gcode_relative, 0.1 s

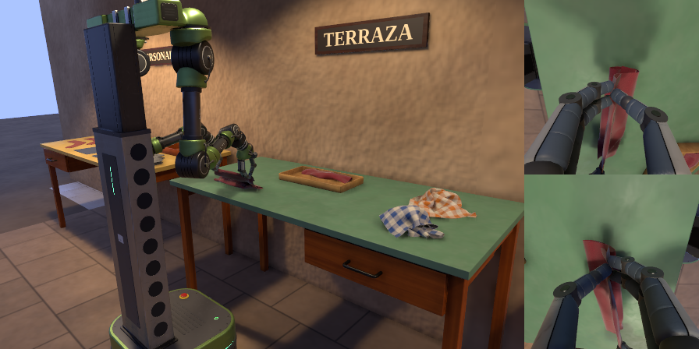R 423 -98 875, 11 1 -99, -99 0 -12, 0, tips 0 -8 144, 12 3 146, -12 3 146. L 415 144 876, 11 1 -99, 99 8 12, 0, tips 0 7 145, 12 -5 147, -12 -4 147. Base. Camera -742 -1417 1355, 67 70 -26, 72 -70 -4

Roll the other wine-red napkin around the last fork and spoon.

T1 G91 G1 X-5.0 Y-0.2 Z-6.9 A0.2 B-0.1 C-0.3 S0.0
T2 G91 G1 X-5.0 Y-0.1 Z-7.3 A0.2 B-0.4 C0.2 S0.3
